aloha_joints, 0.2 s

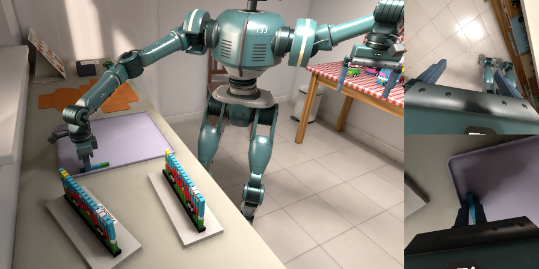R joints 67 37 -78 34 -98 73 41, 576 -432 16, 0 1 -100, -69 -72 -1, 14. L joints -1 116 14 112 119 -92 26, 348 391 361, 0 0 -100, 0 -100 0, 110. Torso joints 388. Base. Camera 1187 164 628, -82 -24 -51, -31 95 4
[-0.010, 2.021, 0.243, 1.957, 2.072, -1.598, 0.452, 1.00, 1.165, 0.640, -1.368, 0.598, -1.710, 1.277, 0.708, 0.12, 0.388, 0.000, 0.000, 0.000]

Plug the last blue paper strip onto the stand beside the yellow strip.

[-0.010, 2.021, 0.242, 1.957, 2.072, -1.597, 0.452, 1.00, 1.165, 0.641, -1.368, 0.599, -1.710, 1.277, 0.709, 0.08, 0.388, 0.000, 0.000, 0.000]
